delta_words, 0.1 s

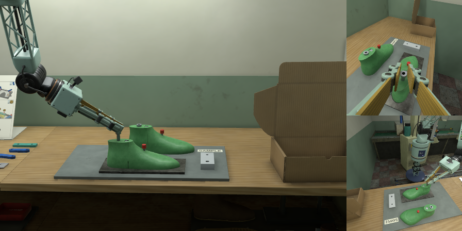R -212 491 1623, 80 57 17, 20 2 -98, 19. Base. Camera 662, 0 27 96, 100 1 0

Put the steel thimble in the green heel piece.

R down 6 tipaway 0 close 19 B500500500
